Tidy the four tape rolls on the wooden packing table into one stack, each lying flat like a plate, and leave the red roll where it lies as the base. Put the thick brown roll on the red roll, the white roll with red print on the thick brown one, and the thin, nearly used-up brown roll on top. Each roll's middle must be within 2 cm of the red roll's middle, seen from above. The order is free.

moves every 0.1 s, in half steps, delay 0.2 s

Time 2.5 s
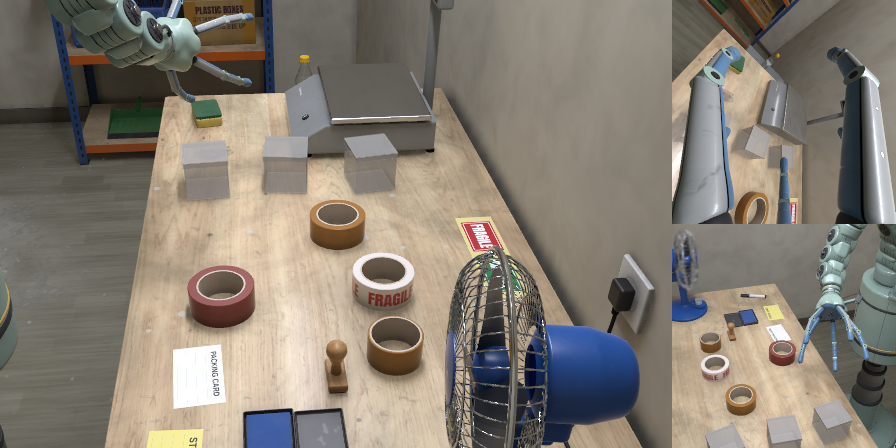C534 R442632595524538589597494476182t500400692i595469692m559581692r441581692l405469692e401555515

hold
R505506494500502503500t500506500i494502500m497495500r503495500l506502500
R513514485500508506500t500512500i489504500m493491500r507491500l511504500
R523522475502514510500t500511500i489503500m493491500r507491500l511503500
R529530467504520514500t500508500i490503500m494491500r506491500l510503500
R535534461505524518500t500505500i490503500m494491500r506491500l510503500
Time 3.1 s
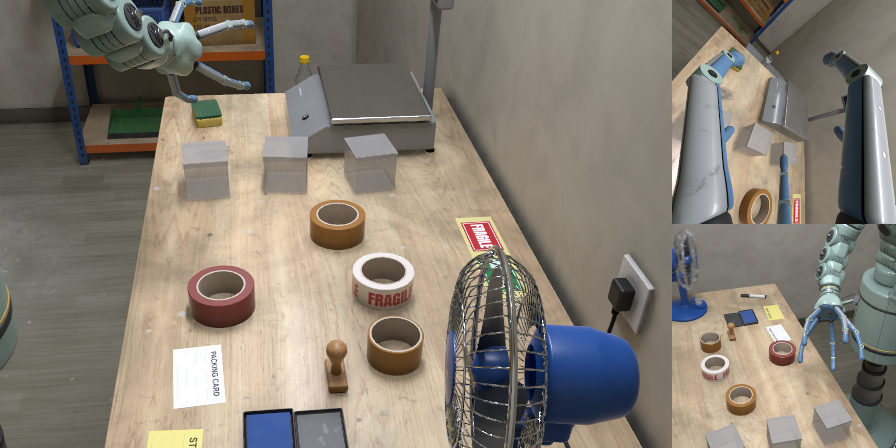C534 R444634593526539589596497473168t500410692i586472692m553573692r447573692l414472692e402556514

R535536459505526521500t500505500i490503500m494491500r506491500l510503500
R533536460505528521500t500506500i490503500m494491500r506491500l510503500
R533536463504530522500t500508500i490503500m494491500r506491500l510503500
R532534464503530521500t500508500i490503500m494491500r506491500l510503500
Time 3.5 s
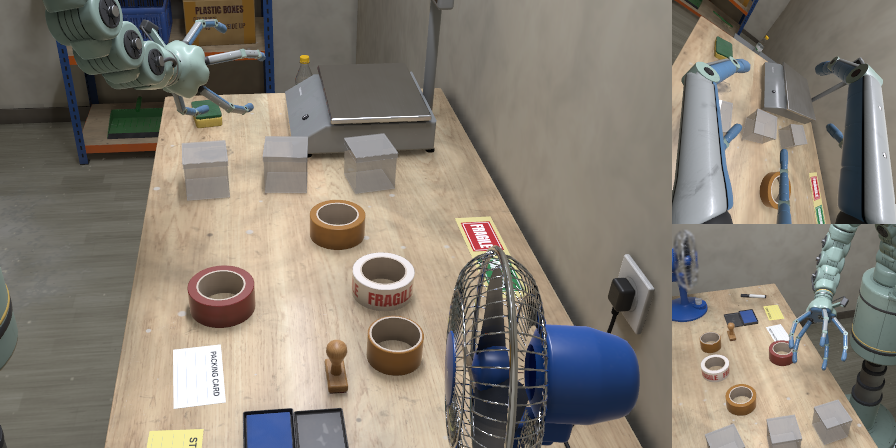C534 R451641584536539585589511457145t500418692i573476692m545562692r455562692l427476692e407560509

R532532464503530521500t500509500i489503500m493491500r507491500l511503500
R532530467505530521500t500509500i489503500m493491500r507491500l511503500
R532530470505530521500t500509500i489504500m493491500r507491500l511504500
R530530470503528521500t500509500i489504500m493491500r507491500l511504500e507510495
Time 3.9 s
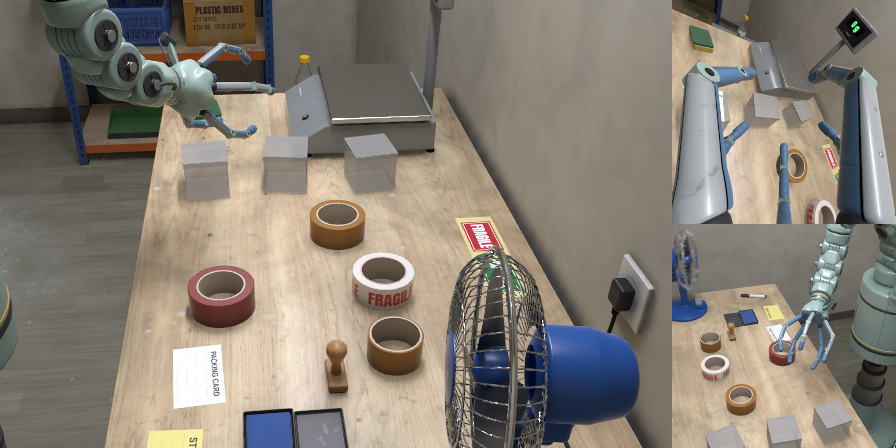C534 R459648576547543577575527439118t500429692i560481692m537551692r463551692l440481692e411564504

R528530472503528521500t500509500i489504500m493490500r507490500l511504500
R530530470505530521500t500510500i490503500m494492500r506492500l510503500
R530532470505530521500t500509500i495502500m497496500r503496500l505502500
R530534470504530522500t500511500i497501500m498498500r502498500l503501500
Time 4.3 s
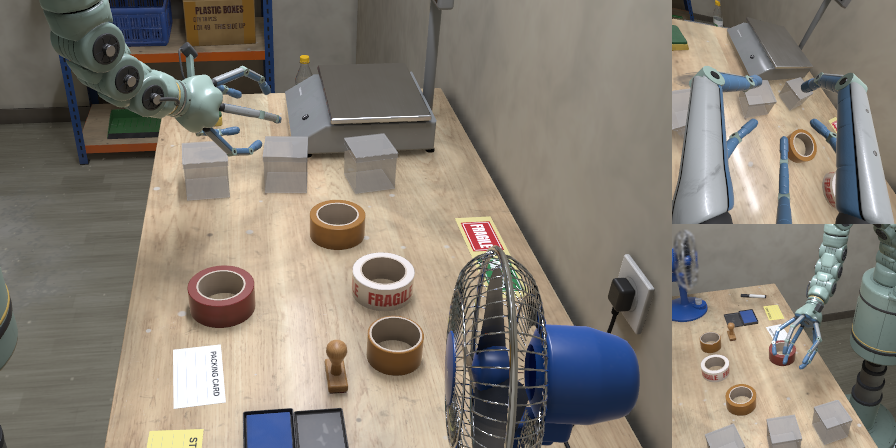C534 R466655569555548568555540427090t500441692i546485692m528539692r472538692l454485692e413567501

R530534473504530522500t500501499i497501499m498497499r502497499l504501499
R531536471504530522500t500509498i485505497m491487497r509487497l515505497
R530538470503530521500t500503500i499500500m500500499r500500499l500500499
R534538471503530521500t500504501i504499501m503504501r497504501l496499501
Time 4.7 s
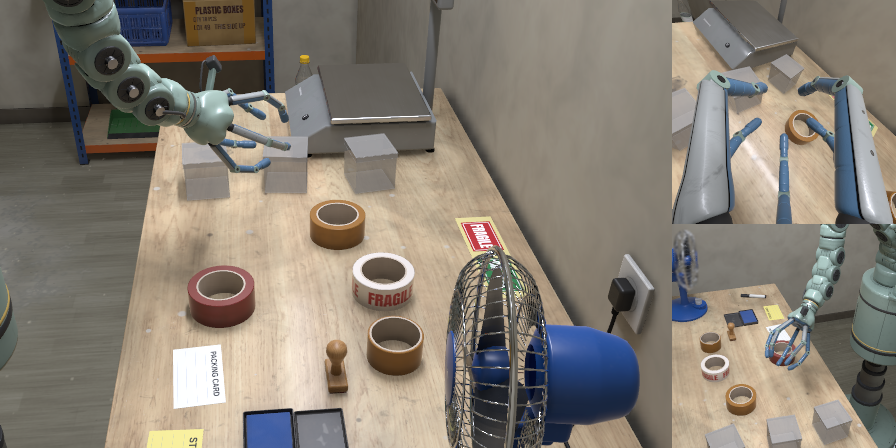C534 R473663562561555557531550419076t500450691i540487691m525534691r475534691l460487691e416571499

R535540473505530521500t500501501l492497502
R535544473505528521500l497499501
R537550474503528521500
R536554478502528518500
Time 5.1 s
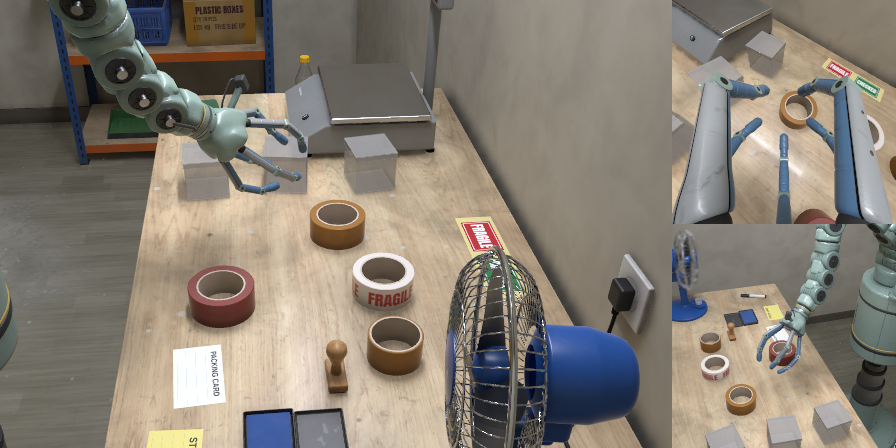C534 R480672555562563547505556417074t500456692i540487692m525535691r475535691l459487692e419574499

R532554486502524515500
R525546490502516510500
R517538496
R510522501
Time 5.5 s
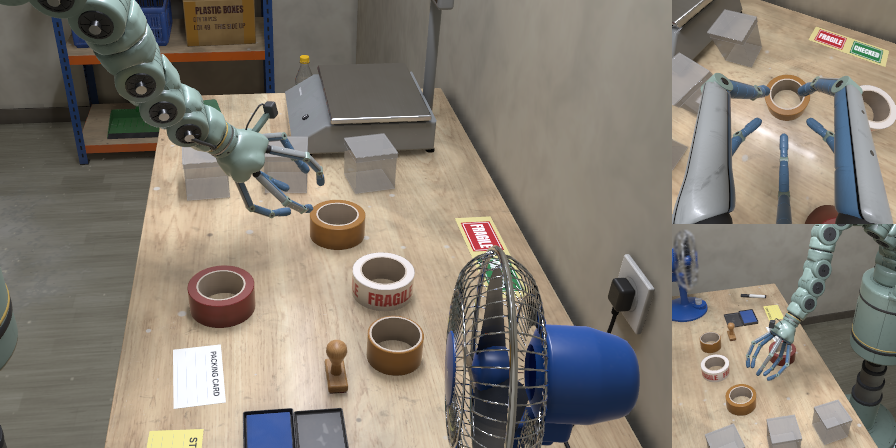C534 R487684550560570538483557420074t500456692i541487692m526535692r474535692l459487692e423581502

R504510501
hold
hold
R500502500
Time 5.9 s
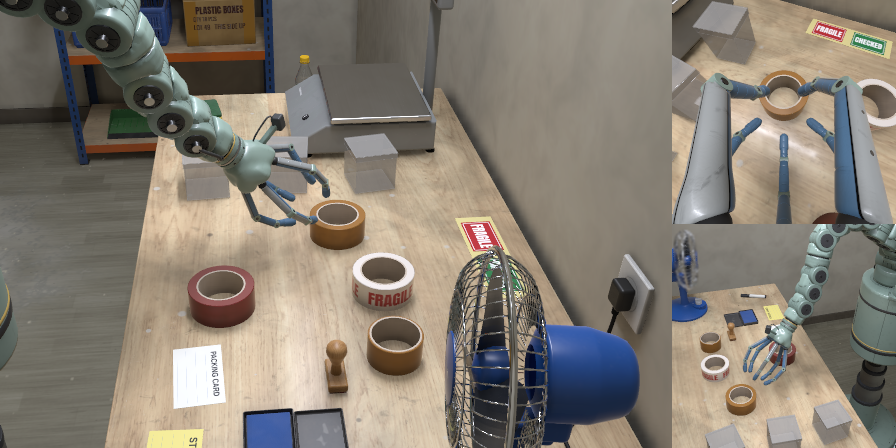C534 R489688550561570537481558420074t500456692i541487692m526535692r474535692l459487692e425586503

R506516503
R512532508e510524522
R518546513e511540529
R522548517t500503500i497501500m498498500r502498500l503501500e507548531
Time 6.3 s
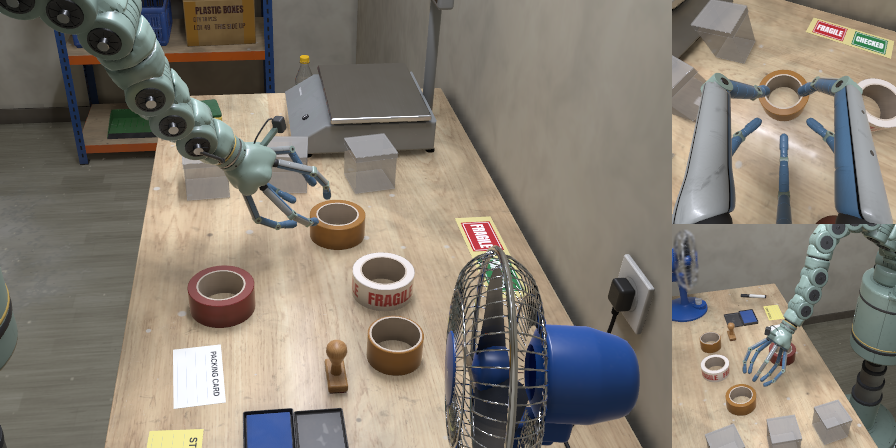C534 R490691551561570537481558420074t500456692i541487692m526535692r474535692l459487692e425588503

R523544516t500505500i495502500m497496500r503496500l505502500e506546527
R518534513t500505500m497496500r503496500
R513520506t500505500i495502500m497496500r503496500l505502500
R506510503t500505500i495502500m497496500r503496500l505502500
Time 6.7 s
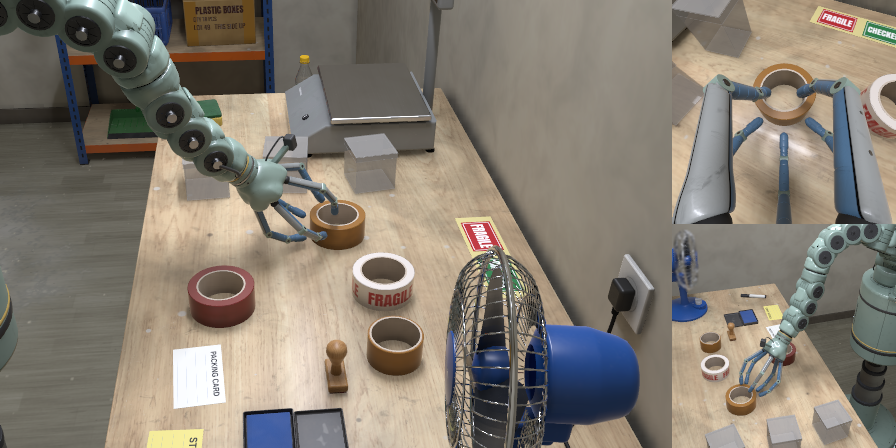C534 R494700553560571537481557420067t500460692i537488692m524532692r476532692l462488692e428597509

R501508501t500505500i495502500m497496500r503496500l501500500
R501508501t500505500i495502500m497496500r503496500
R500508500t500505500i495502500m500500499r503496500
R500506500t500505500i495502500m501501500r503496500
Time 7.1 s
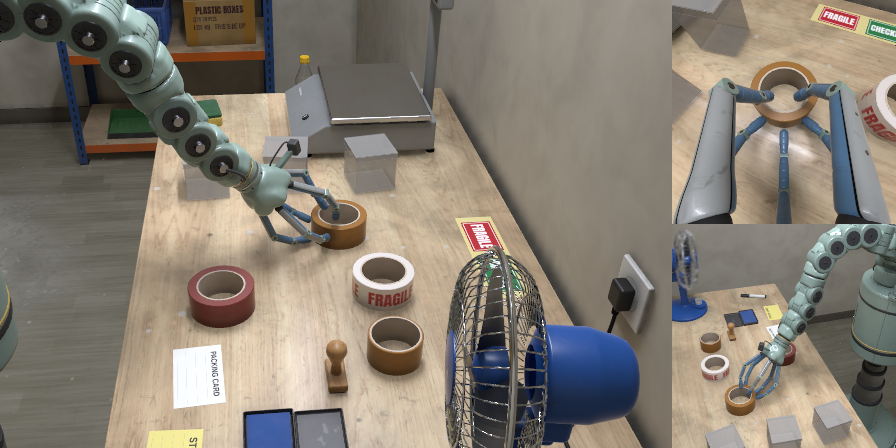C534 R496703554561570537482558420056t500467692i531490692m521528692r480528692l466489692e428600512

R500506500t500505500i495502500r503496500
R500506500t500505500i495502500r503496500
R500504500t500505500i495502500r503496500
R500504500t500506500i495502500r503496500
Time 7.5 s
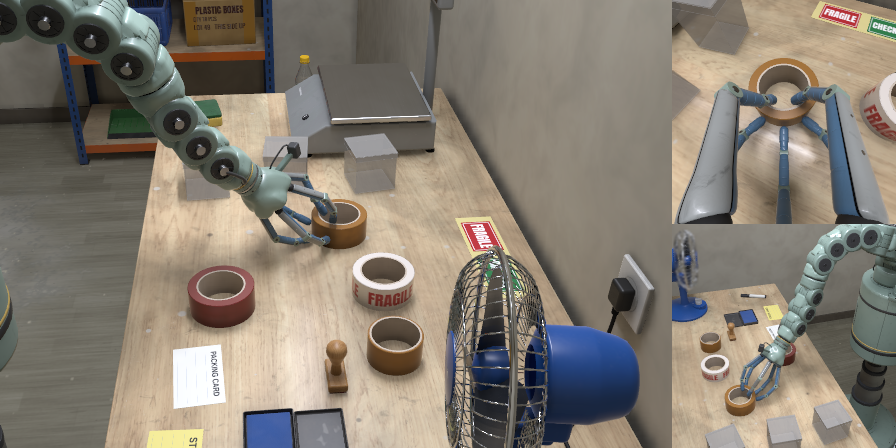C534 R496704554561570537482557420047t500473692i525492692m521529692r484522692l465489692e429601513

Rt500506500i494502500r500499500
Rt500507500i494502500
Rt500508499i493502499
R499504499t500509499i493502499
Rt500509499i492502499
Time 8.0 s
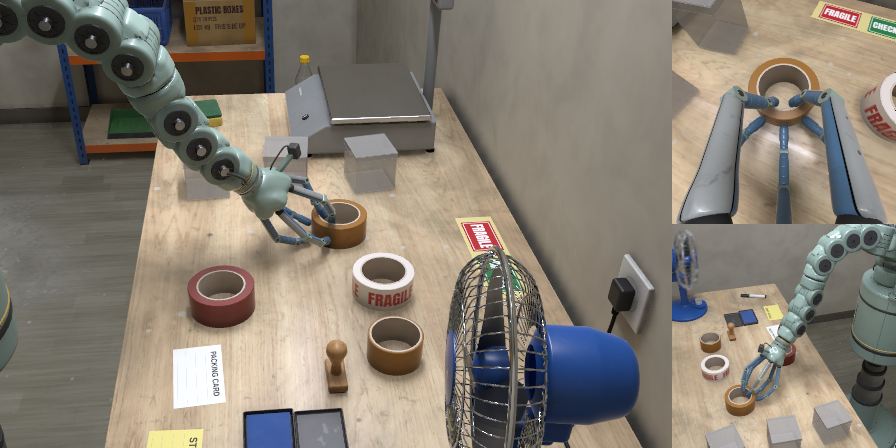C534 R496704554561570537482558420044t500478693i520493693m521529692r484521692l465489692e429602513

Rt500509499
Rt500510498i493502499
Rt500510498i497501499
Rt500508497i494502497m497496499r504495498l506502499
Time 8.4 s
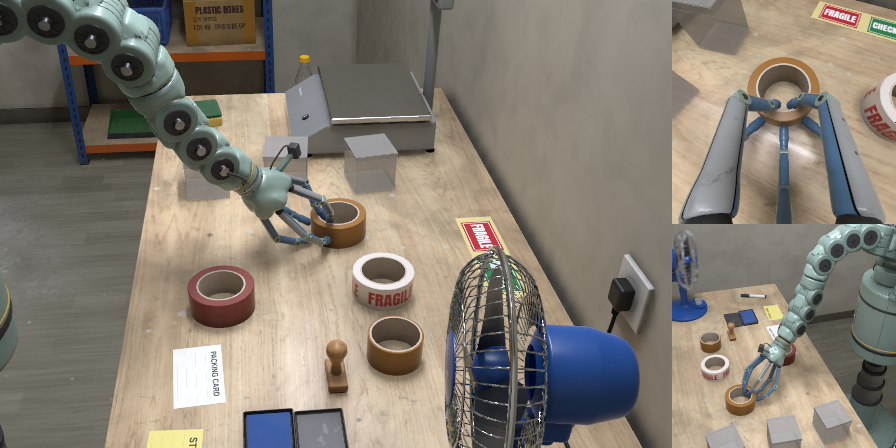C534 R496704554561570537482558420041t500483693i515495693m521529692r484522692l465489692e429602513

Rt500511495i489504495m493490497r508489496l512504497
Rt500515493i483506493m489485495r511484494l518506495
Ri485505494m489485495l519506495
Ri490503496m489485495r508489495
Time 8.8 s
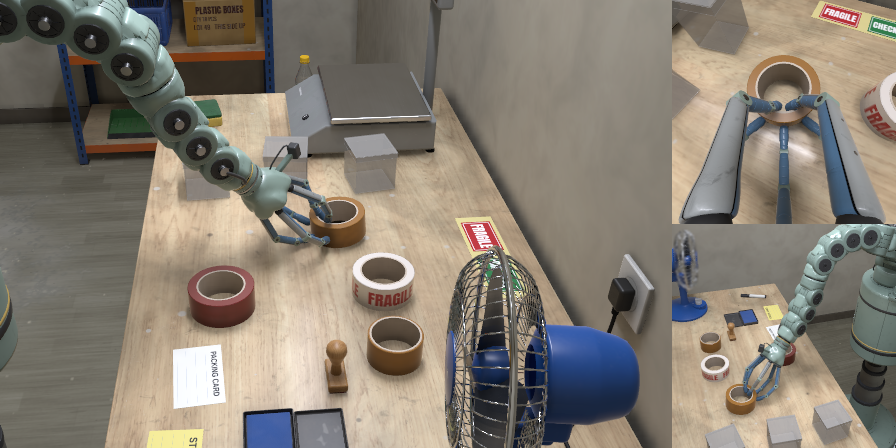C534 R495704554561571537481557420037t500486692i511496691m520528691r485520691l465489691e429601513

R500502500500500500500t500508497
Ri490504496m490488496r506493497l513505496
hold
Ri490504496m490487496l513505496
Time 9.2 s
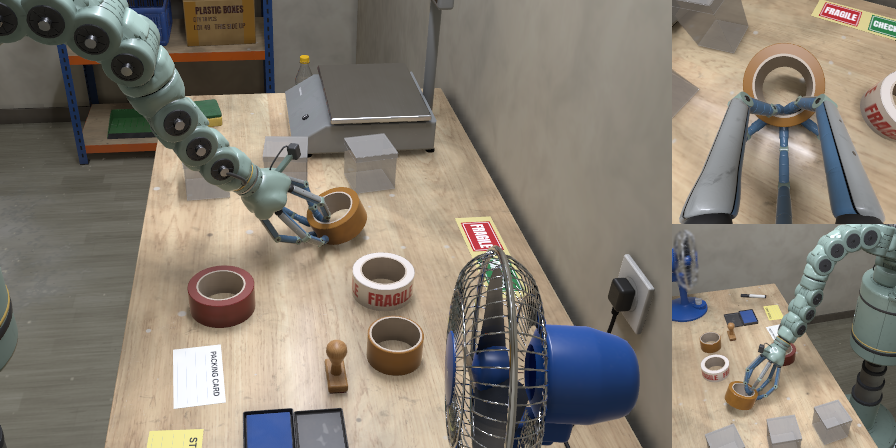C534 R495704554560571537481557420027t500491690i508497690m519526690r489515689l470490690e429602513

hold
hold
R500488500t500507498i490504496m489487496r506493497l513506497
R500474497i491504496r506493497l513506497
R497450492497502503500i491504496m490488496r506493497l513506497
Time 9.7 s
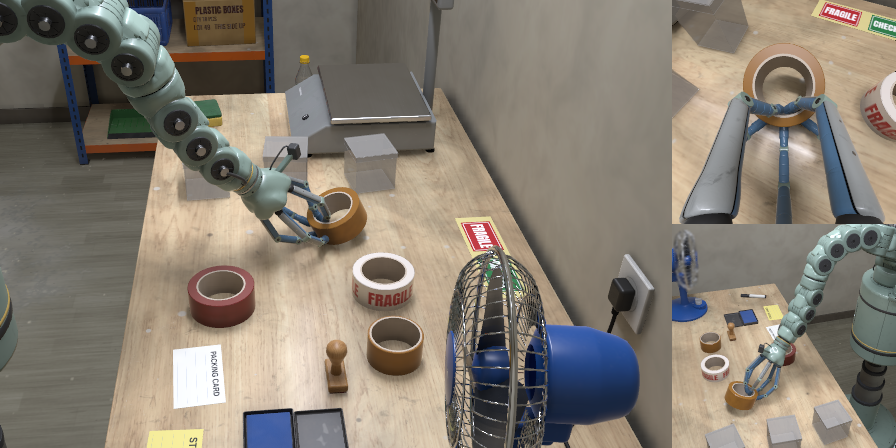C534 R495704554560571537481557420027t500491690i508497690m519526690r489515690l470490690e429602513

R484438482496502507500t500505498i493504497m491490496r505495498l511505497
R470432470495502512500t500506497i491504496m490488496r506494497l512506496
R458436451492502515500t500507497i491505496m489486495r506493497l513506496
R444450436491502519500i491505496m489486495r506493497l513506496
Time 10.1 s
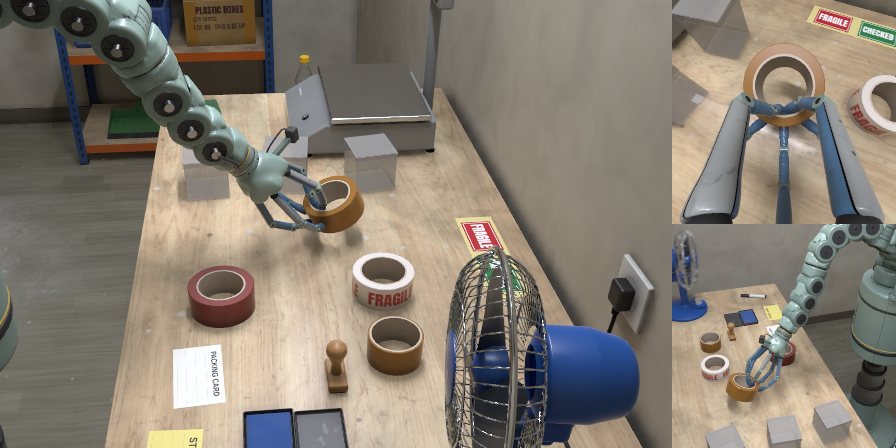C534 R493694551558574534478555419027t500491691i508497690m519526691r489515690l470490691e427593509

R441462428490504520500i491505496m489487495r507493497l513506496
R437476424490506520500i491505496m490488496r507493497l513506496
R435484423487506521500i491505496m489488495r507493497l513506496
R434490421487504521500i491505496m489487495r507493497l513506496
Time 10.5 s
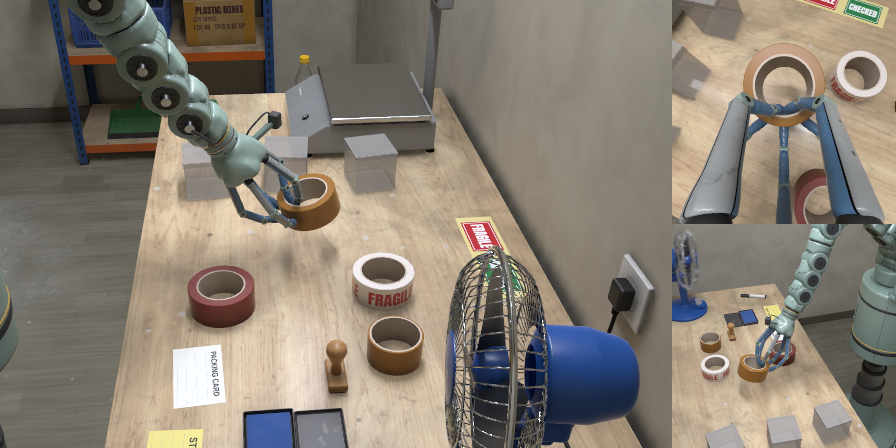C534 R480685537549583527469546417027t500491691i508497690m519526691r489515690l470490691e423575503

R438494423490504520500t500506498i491505496m489487495r507493497l513507496
R441498431491504519500i491505496m489487495r507493497l513507496
R449500440492504515500i491505496m489487495r507493497l513507496
R462500455495502509500i491505496m489487495r507493497l513507496
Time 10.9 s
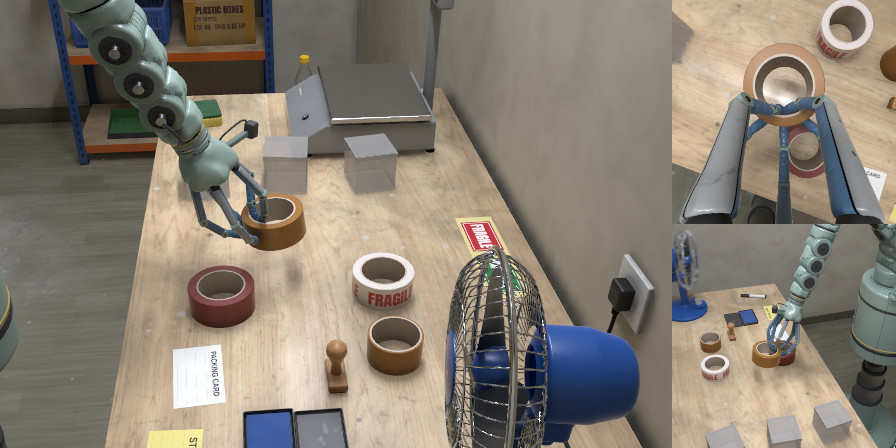C534 R465684521538590520461535415027t500491691i508497690m519526691r489515690l470490691e418565496

R476500467496502504500i491505496m488486494r507494496l513507495
R488500484i492506496m488486494r507494496l513507495
R496500496497500503500i492506496m489487495r507494497l513507496
Ri492506496m489488495r507494497l512507496
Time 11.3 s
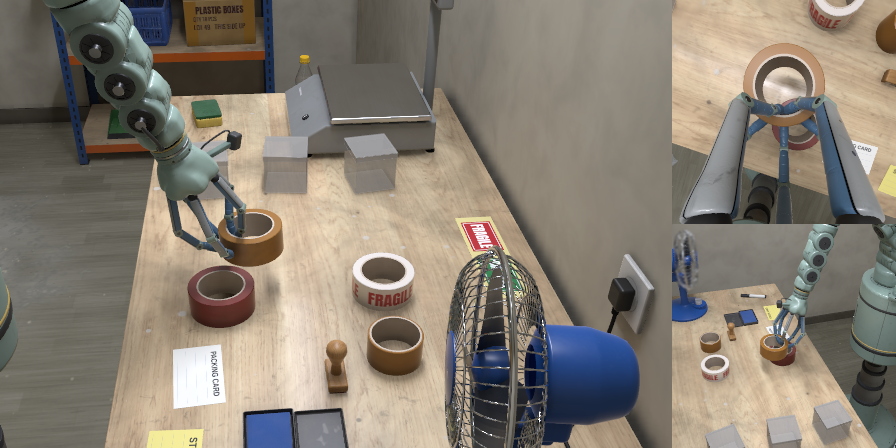C534 R457684512533593516458530414027t500491691i508497690m518525690r489515690l471490690e415562491

Ri492506496m489487495r507494497l512507496
R500498497i492506496m489487495r507494497l512507496
R494498489i492506496m489487495r507494497l512507496
R486500479500496500500t500506498i492506496m489487495r507494497l512507496
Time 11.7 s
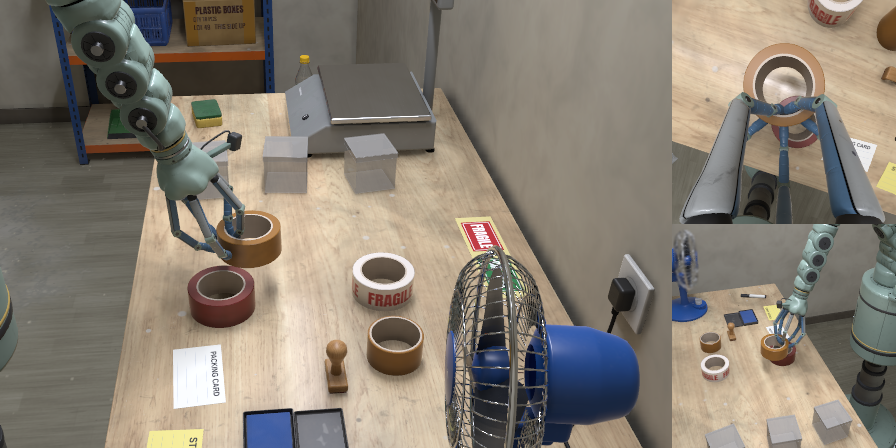C534 R457684512532594516458529414027t500490691i508497690m518525690r489515690l471490690e415562492

R476502470501494501500i492506496m489487495r507494497l512507496
R470504462502492504500i492506496m489486494r507494497l512507496
R468506458502492504500i492506496m489486494r507494497l512507496
R469512456500492503500i492506496m489487495r507494497l512507496
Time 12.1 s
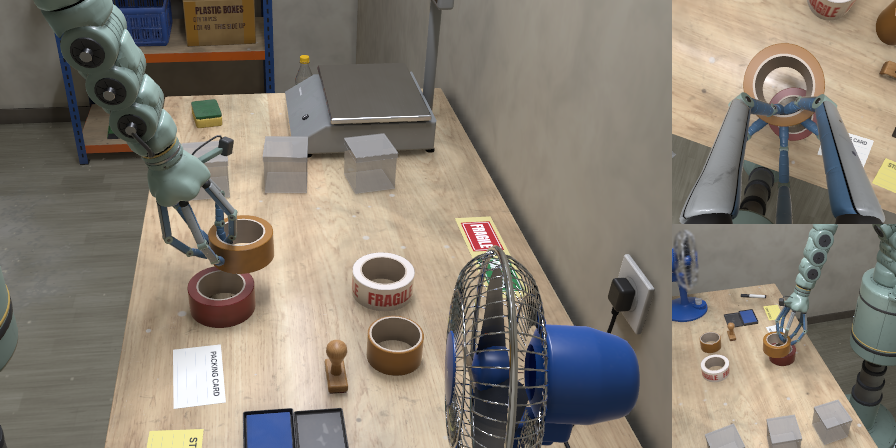C534 R453685507531594517460529413027t500490691i509497690m518525690r489515690l471490690e414562487

R473522465500494503500t500505498i492506496m489487495r507494497l512507496
R479528476i492506496m489487495r507494497l512507496
R489526488i492506496m489487495r507494497l512507496
R497520494i492506496m489487495r507494497l512507496
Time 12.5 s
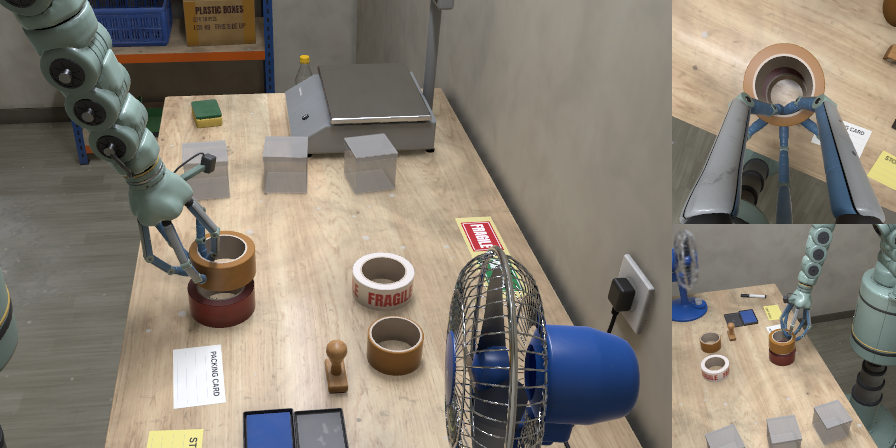C534 R447688499528594519464529411027t500490691i509497690m518525690r489515690l471490690e413563475

R500514497i492506496m489487495r508494497l512507496
R500510500t500504498i494505497m492490496r506496498l509505497
R500504500t500501499i498502499m497497499r502499499l503502499
R500502500t500499500i501500500m500501500r500501500l499500500
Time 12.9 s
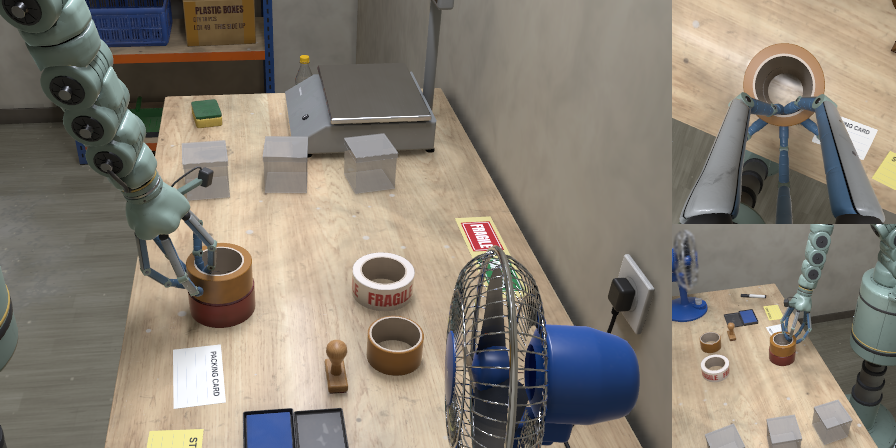C534 R446693498527594519464528411027t500490691i509497690m518525690r489515690l471490690e415568473

Rt500499500i501500500m501501500r499501500l499500500
Rt500498500i502499500m501501500r499501500l498499500
R500502500t500497500i502499500m501502500r499502500l498499500
Rt500492500i507498500m504505500r496505500l494498500
Rt500482500i519494500m507510501r493510501l489496501
Rt500479501i522493501m509513501r490514502l484495501
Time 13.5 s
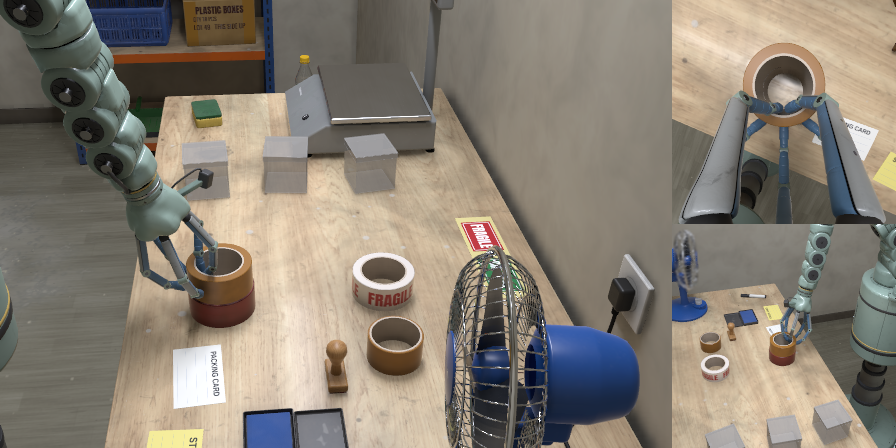C534 R446693498528594519464528411032t500487691i511496691m520527690r488517690l468490690e415568473

Rt500479500i521493501m510514501r489516501l483494501
Rt500487500i513496500m507510500
R500494500m503504500r496505500l495498500
R500482500t500498500i503499500r500500501l501500500
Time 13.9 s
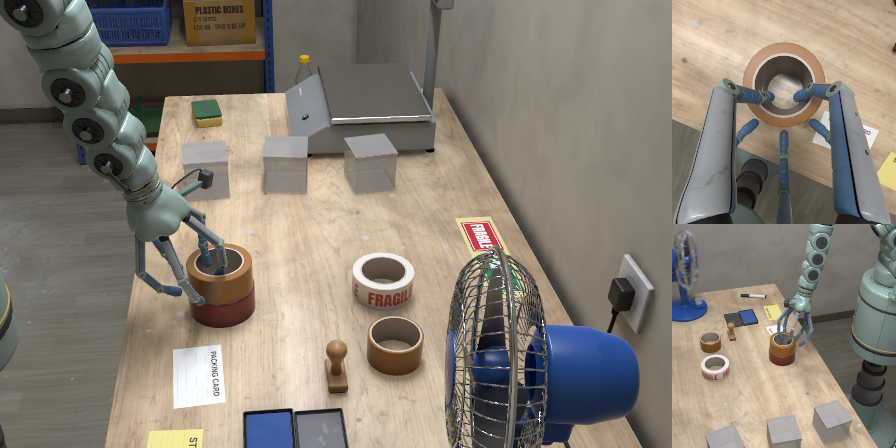C534 R446693498528594519464528411072t500464692i534489691m530541692r477532691l451484691e415568473

R500464500m498498500r501498500l503501500
R501448501500504497500m498497500l504501500
R512438505501508493500m497496500l504501500
R528438511502512491500m497496500l504501500
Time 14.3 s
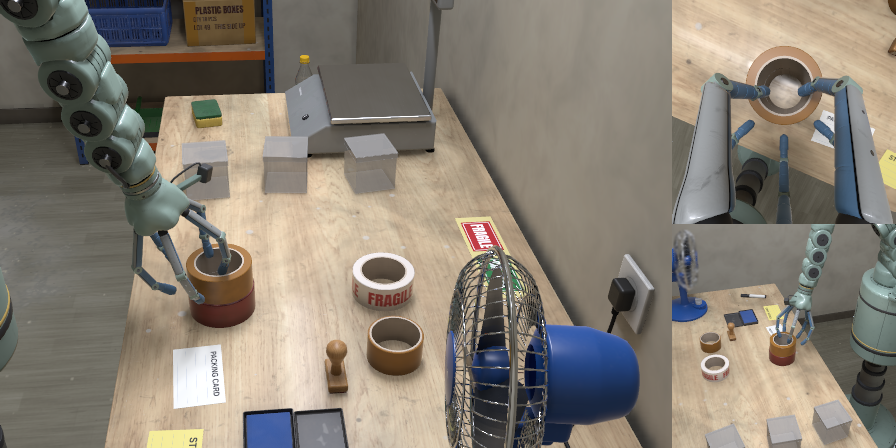C534 R446689498528594519464528411083t500457691i541487691m533545691r474536692l448483691e413565473

R548444516502514489500m497496500l504501500
R566454525503518484500m497496500l504501500
R579466528505522483500m497496500l504501500
R587478532506524481500m497496500l505502500
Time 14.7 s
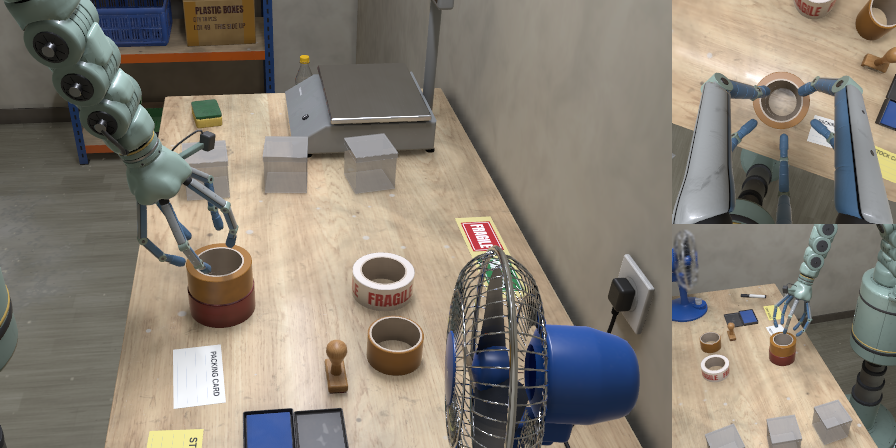C534 R452676500535592517459532415078t500457691i541487691m529540691r474535691l453485691e407555477

R591490533505524480500
R591498533503526479500e530528578
R588508534504526477500e528538582
R589516532504526477500e530550583
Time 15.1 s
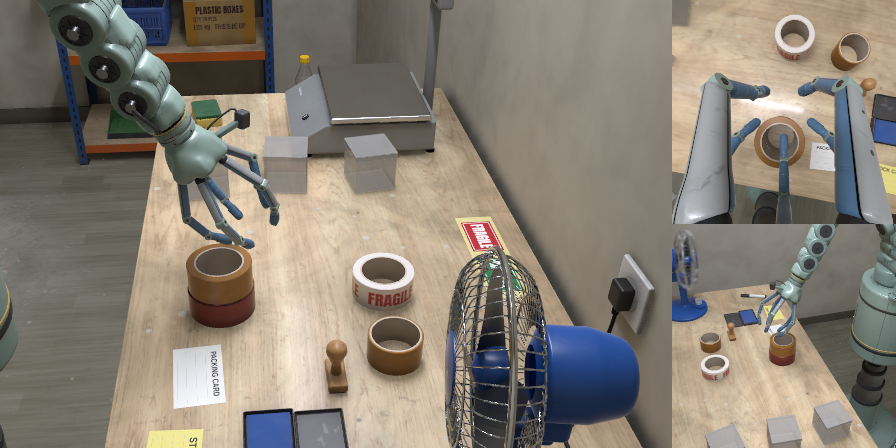C534 R471671506549586513450540424074t500457691i541487691m526536692r474535691l458486692e411556489

R589528529503524479500e535566580
R582542525503522479500
R573550520502520480500
R554556511502516483500
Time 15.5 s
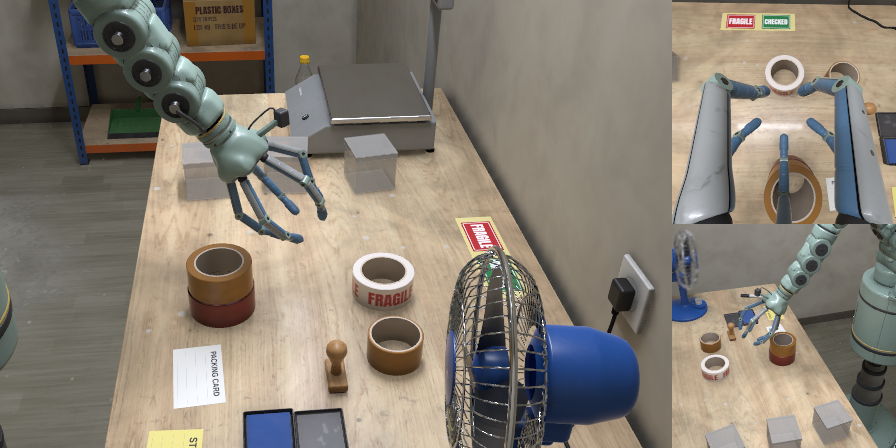C534 R491673513562578505443549435074t500457691i541487691m526535692r474535691l459487692e418565506

R539550508502510489500
R521542500501506493500
R513528498
hold
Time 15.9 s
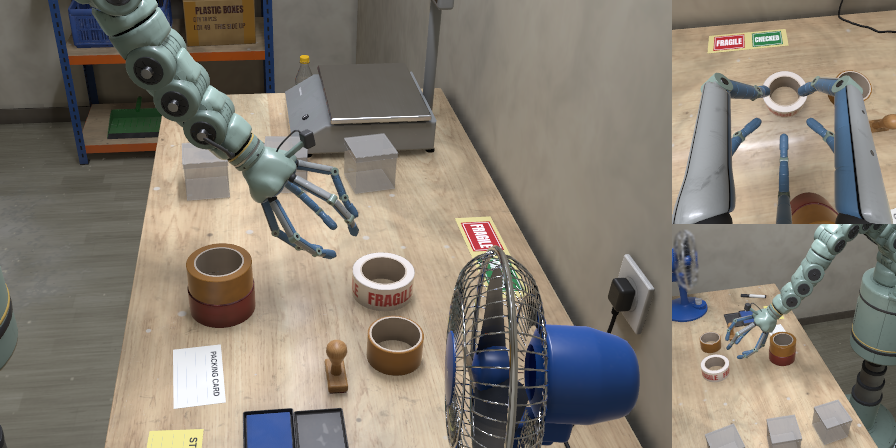C534 R504684516570572498441556442074t500457691i541487691m526535692r474535691l459487692e424581516

hold
hold
hold
R507518498
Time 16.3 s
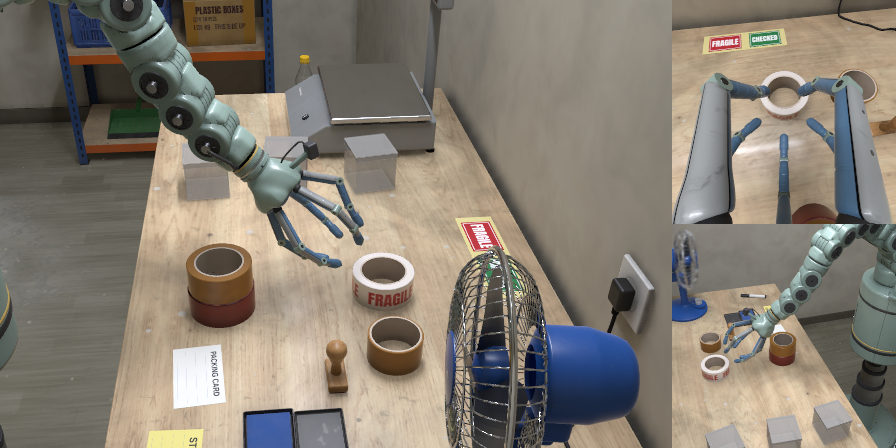C534 R506687516571570498441558443074t500457691i541487691m526535692r474535691l459487692e425585516

R515536498
R524552497
R528558499t500503500i497501500m498498500r501498500l503501500
R528550501t500505500i495502500m497496500r503496500l505502500
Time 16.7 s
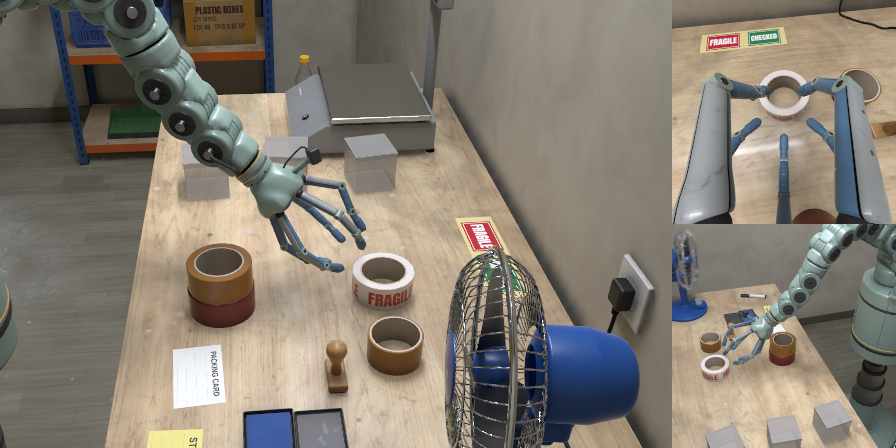C534 R508690515571570497441557443074t500457691i541487691m526535692r474535691l459487692e427588515

R521540500t500505500m497496500
R516524501t500505500i495502500m497496500r503496500l505502500
R510512501t500505500i495502500m497496500r503496500l505502500
R501510501t500505500i495502500m497496500r503496500l501500500
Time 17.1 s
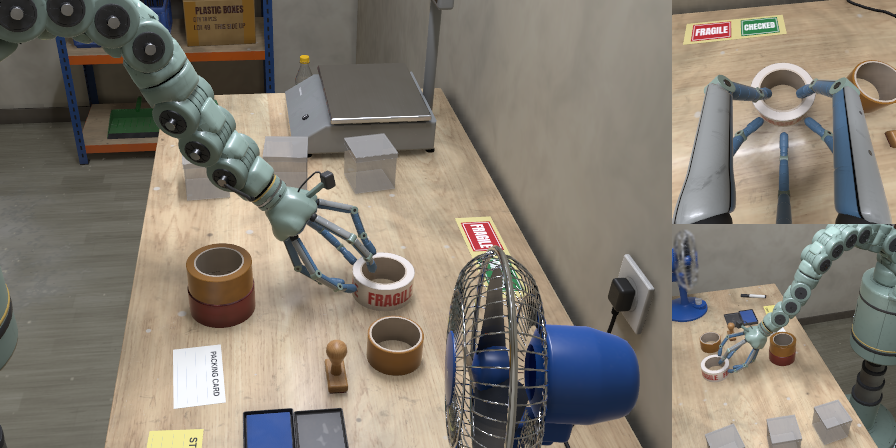C534 R513701515571571497441557443066t500462691i537488691m523532692r477532691l463488692e433599513

R499508501t500505500i495502500m500499500r503496500l499500500
R500508500t500505500i495502500r503496500
R500508500t500505500i495502500r503496500
R499508499t500505500i495502500r503496500
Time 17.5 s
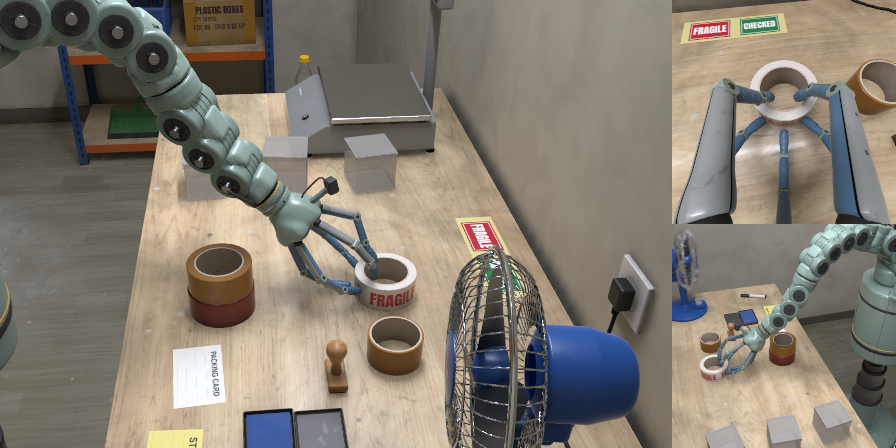C534 R514703515571570498441558443054t500468691i531490691m521528692r480527691l465489692e434601513

R500506500t500505500i495502500r503496500
R500504500t500505500i495502500r503496500
R500504500t500505500i495502500r503496500
Rt500506500i495502500r500500501
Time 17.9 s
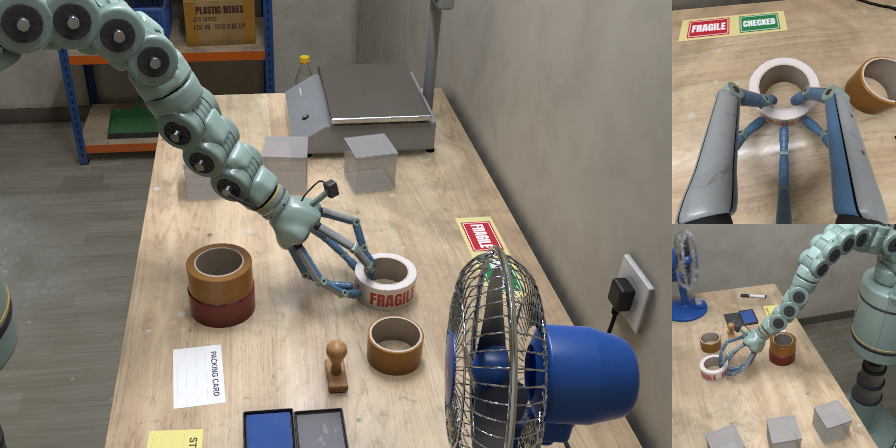C534 R514704515571570498441558443047t500474692i524492691m521529692r484522691l464488692e434603512

Rt500507499i495502500
R500504500t500508499i494502500
Rt500508499i498501500
Rt500508499i499500499r500499499
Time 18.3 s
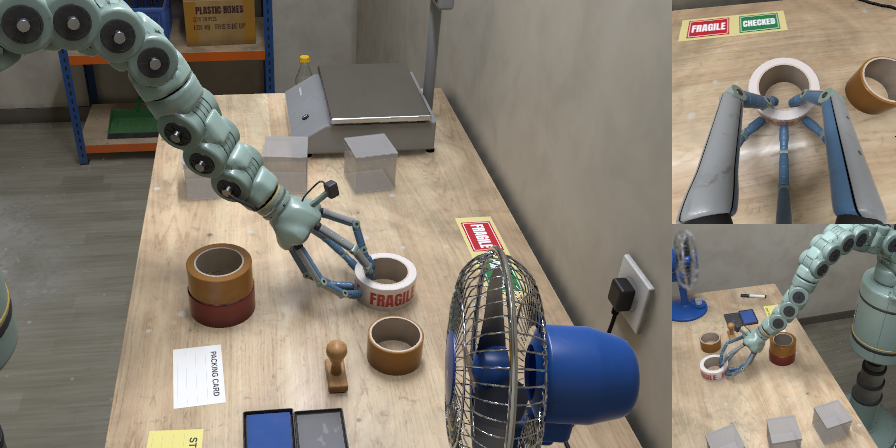C534 R514704515571570498441558443045t500477693i520494692m521529692r484522692l464488692e434603512

Rt500508499
Rt500509499
Rt500509499
Rt500510498r500499500
